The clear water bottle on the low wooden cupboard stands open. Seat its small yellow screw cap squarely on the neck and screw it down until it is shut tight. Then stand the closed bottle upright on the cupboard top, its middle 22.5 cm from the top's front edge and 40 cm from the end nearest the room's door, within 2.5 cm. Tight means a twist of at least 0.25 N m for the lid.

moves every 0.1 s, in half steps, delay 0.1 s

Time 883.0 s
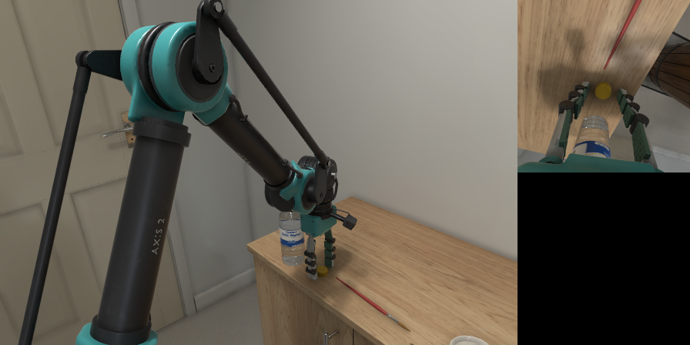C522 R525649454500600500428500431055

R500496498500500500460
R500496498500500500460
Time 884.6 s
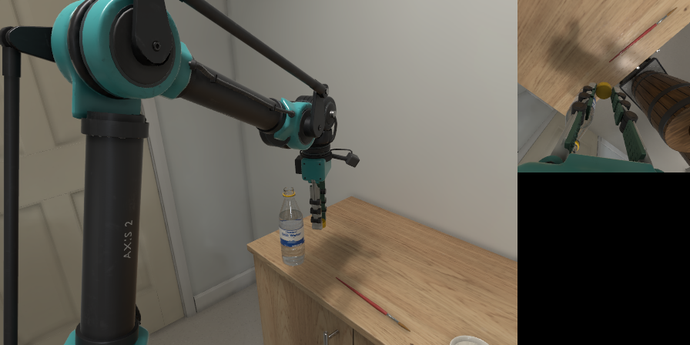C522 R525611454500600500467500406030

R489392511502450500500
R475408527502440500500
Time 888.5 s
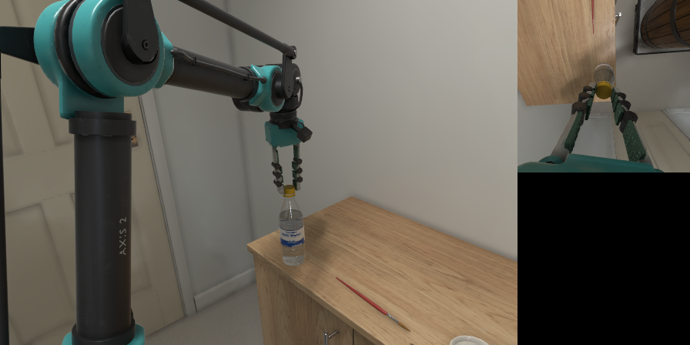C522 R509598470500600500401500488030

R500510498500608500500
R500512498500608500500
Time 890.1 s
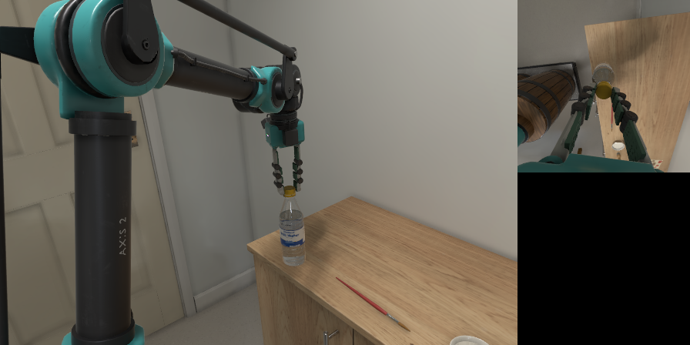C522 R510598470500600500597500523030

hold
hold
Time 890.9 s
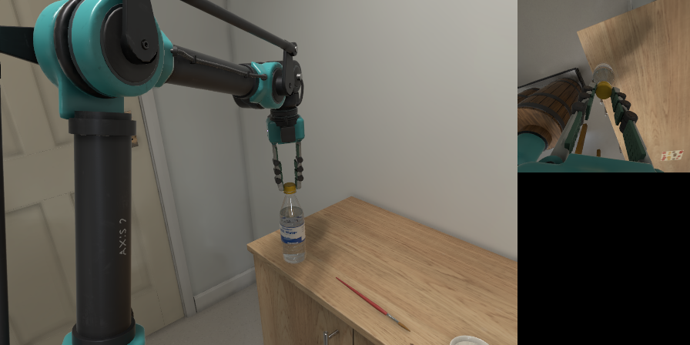C522 R511593470500600500600500508030

R572462470
R582484467
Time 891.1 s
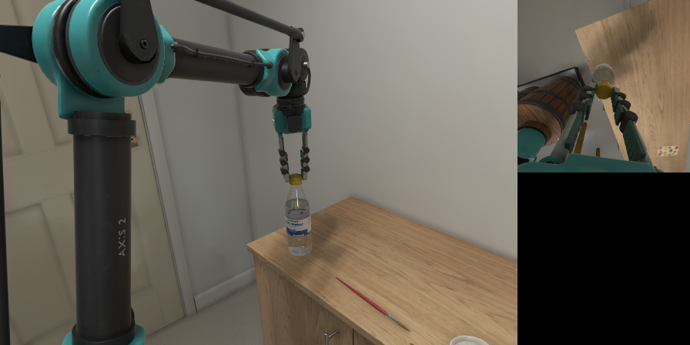C522 R516589468500600500600500508030

R586494465
R586494465
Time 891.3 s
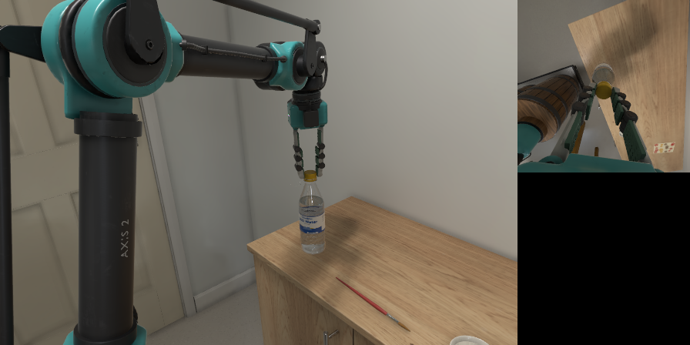C522 R527587464500600501600500508030

R586494465
R586496465
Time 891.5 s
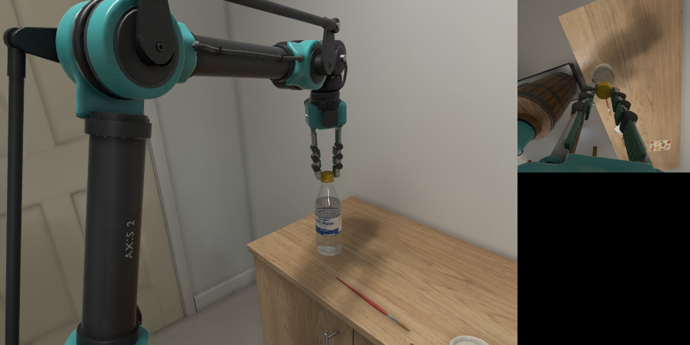C522 R535587461500600501600500508030

R586496465
R584494465
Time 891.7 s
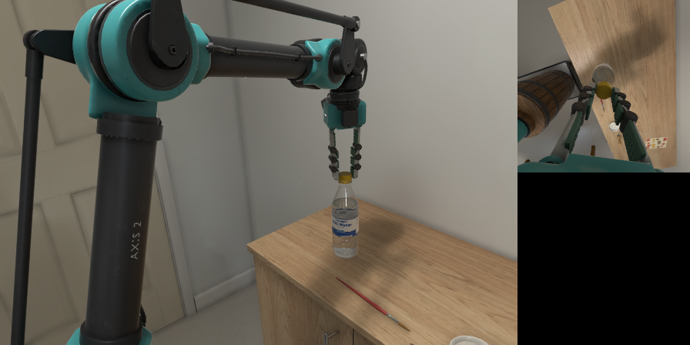C522 R545587458500600500600500508030

R584494467
R584494467
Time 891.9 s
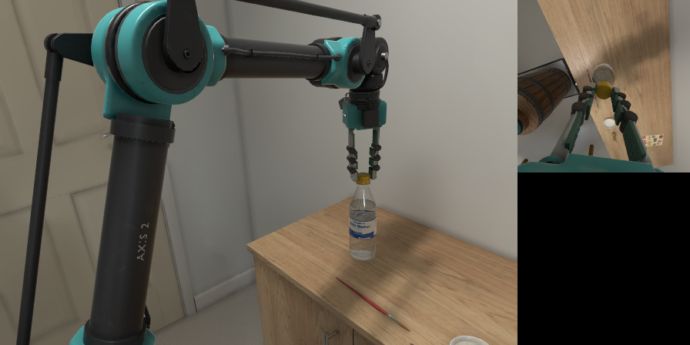C522 R554587454500600500600500508030

R584498467
R582502467
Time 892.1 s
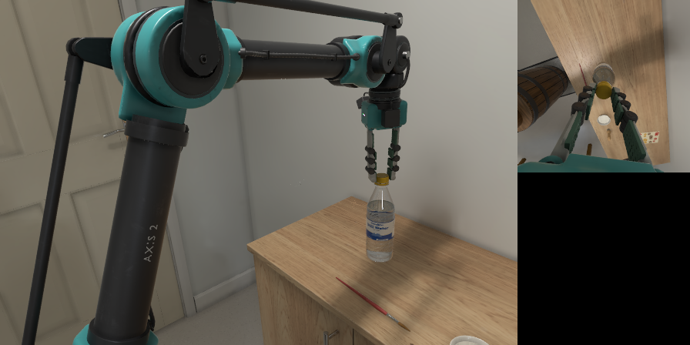C522 R566587450500600500600500508030

R563520475
R538536484
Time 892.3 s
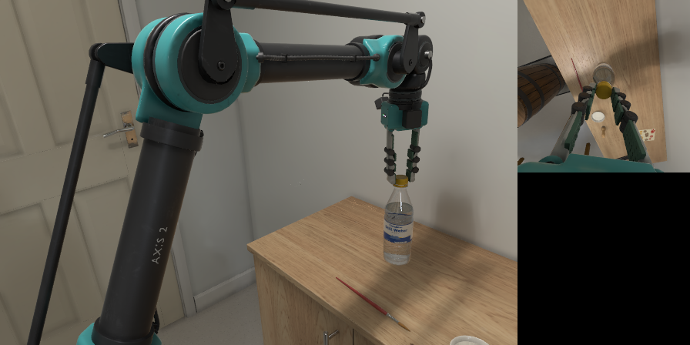C522 R575589446500600500600500508030

R517536492
R504526496
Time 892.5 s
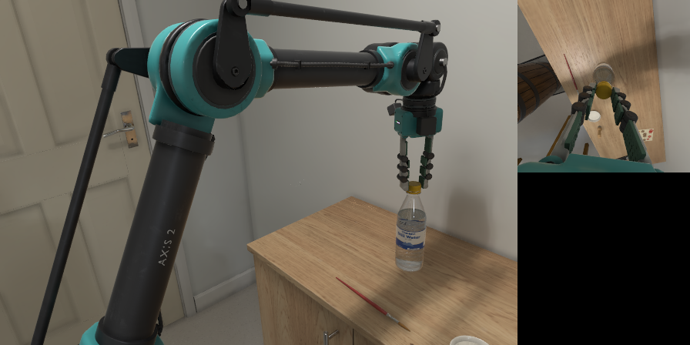C522 R578593445500600500600500508030

R498518500
R496512500
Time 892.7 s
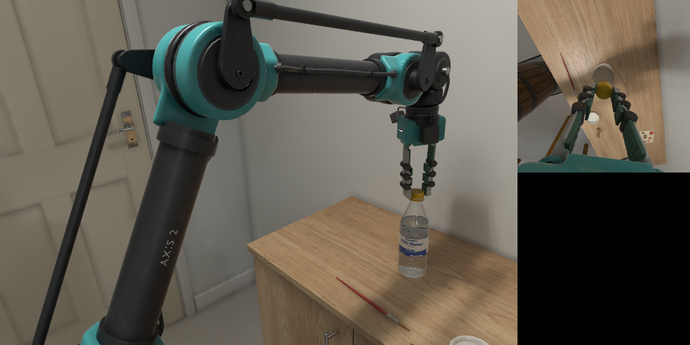C522 R579596445500600500600500508030

hold
R498498500
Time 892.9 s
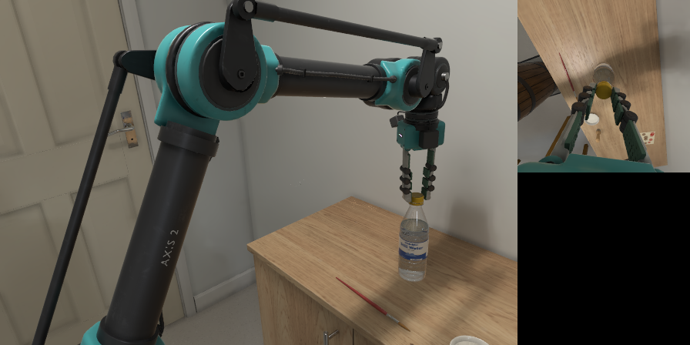C522 R579598445500600500600500508030

hold
hold
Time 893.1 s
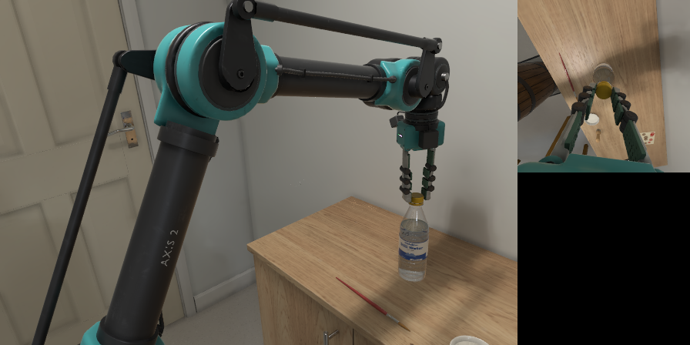C522 R579598445500600500600500508030

R498500500500500500525
hold
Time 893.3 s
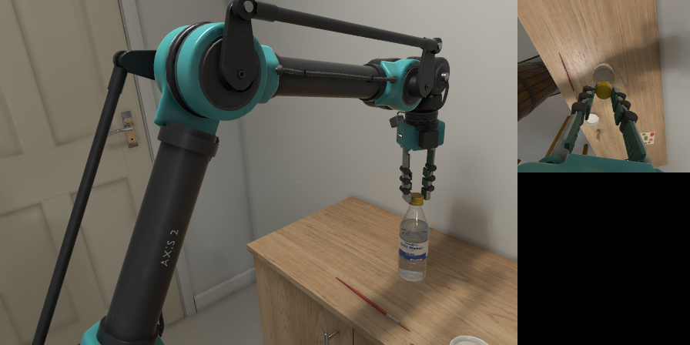C522 R579598445500600500600500508030

hold
hold
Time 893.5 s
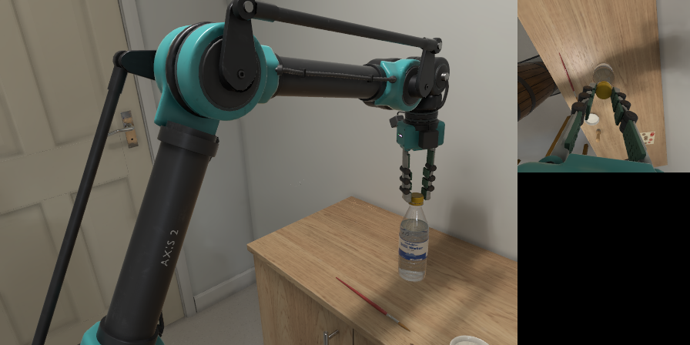C522 R579598445500600500600500508030

hold
hold
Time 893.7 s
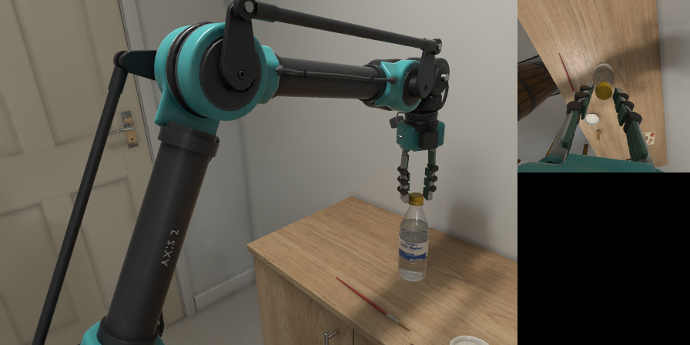C522 R579599445500600500600500508052

hold
hold
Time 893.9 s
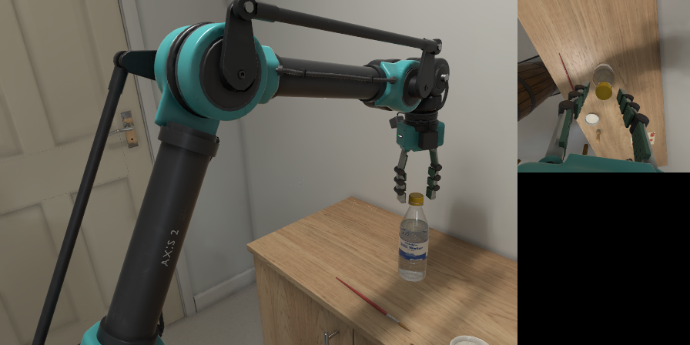C522 R579599445500600500600500508055

R498492498
R498480498
R498464498
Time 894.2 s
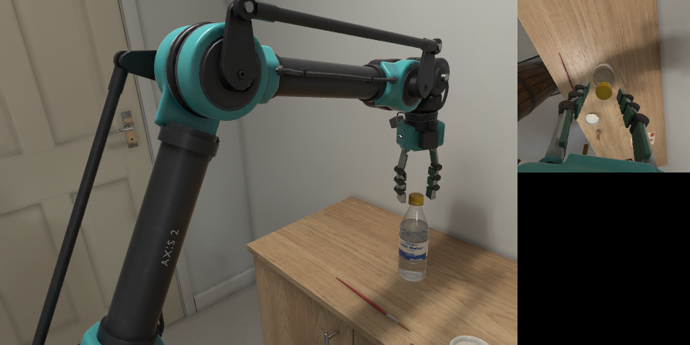C522 R579598445500600500600500508055

R496446498
R489432493505500494500
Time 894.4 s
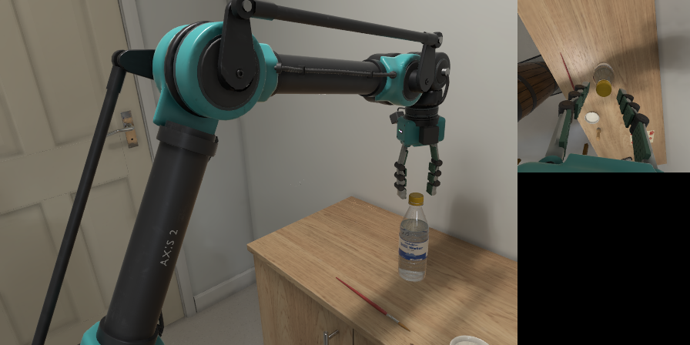C522 R579595445500600500600500508055

R474424481509500487500
R459426469514500481500
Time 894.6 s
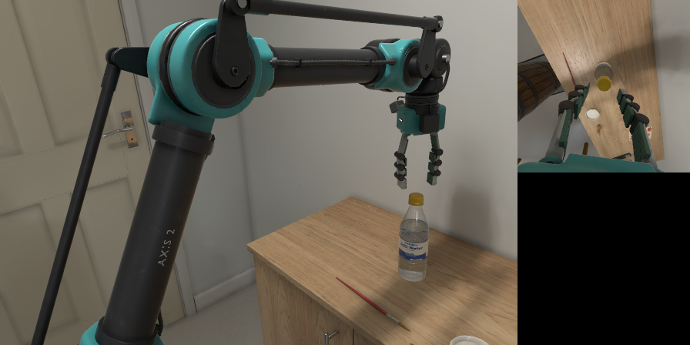C522 R578586444503600502600497508055

R448436460519500476500
R444448458519500476500
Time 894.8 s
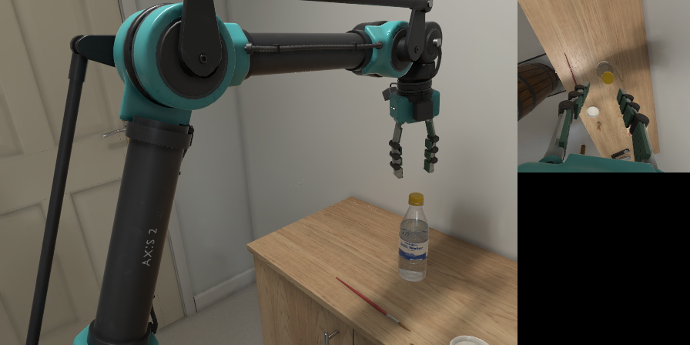C522 R574580441508599506599491508055

R450456462517500478500
R461466472514500481500
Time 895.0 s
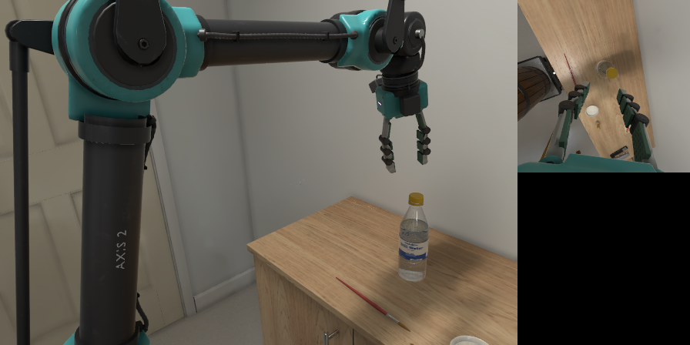C522 R568574436517597514598482507055

R472476479509500489500
R483486488505500494500
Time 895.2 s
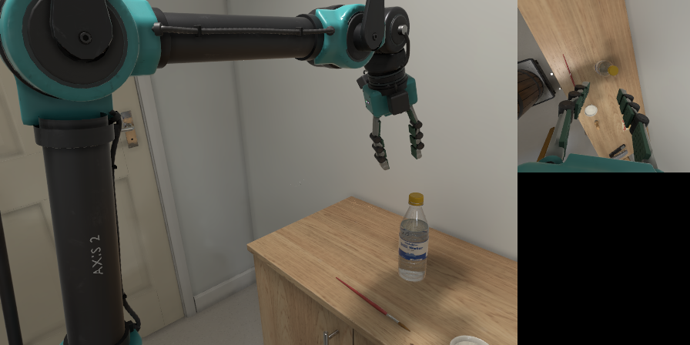C522 R564570433525595519596474505055

R494492495
hold
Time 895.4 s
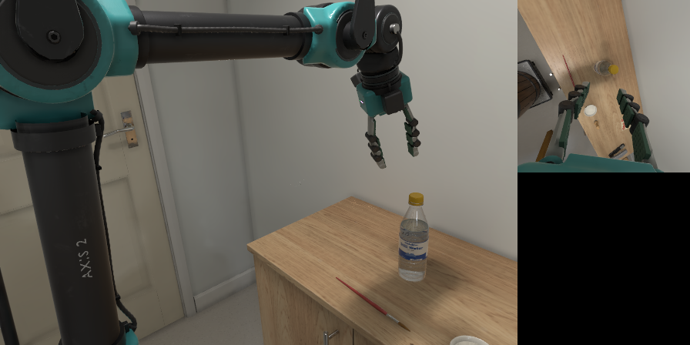C522 R562569432527594521596472505055

R498498500500500500500
hold
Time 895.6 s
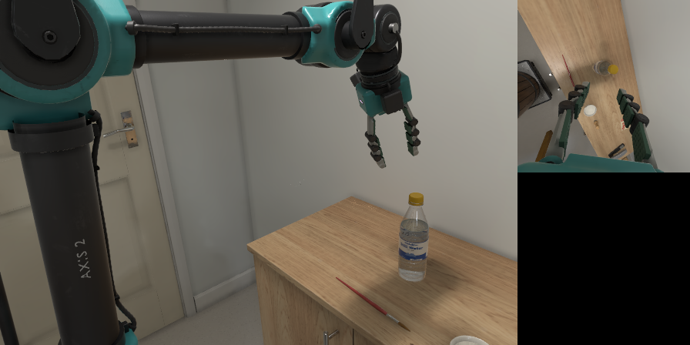C522 R562569432527594521596471505055

hold
hold
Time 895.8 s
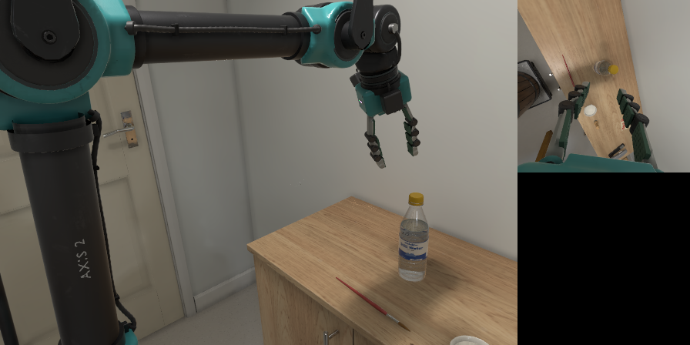C522 R562569432527594521596471505055

hold
hold
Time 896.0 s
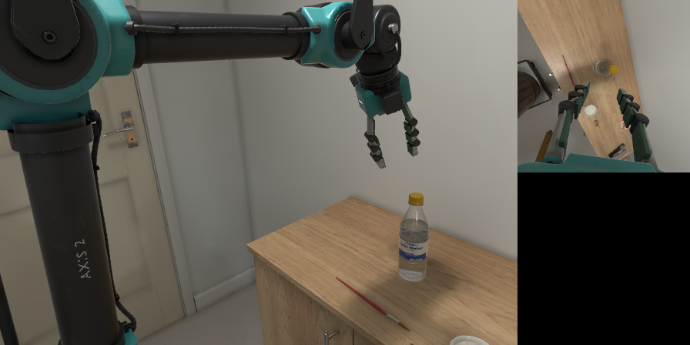C522 R562569432527594521596471505055

hold
hold
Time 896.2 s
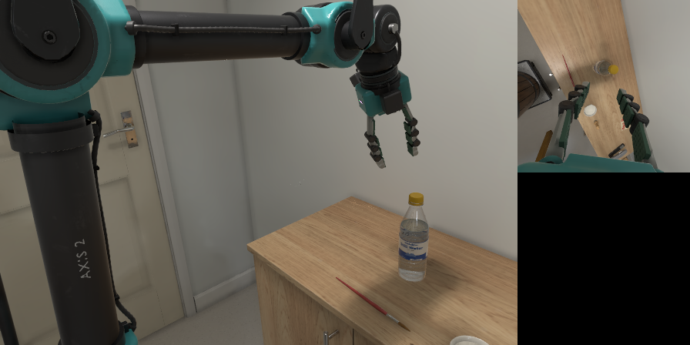C522 R562569432527594521596471505055

done
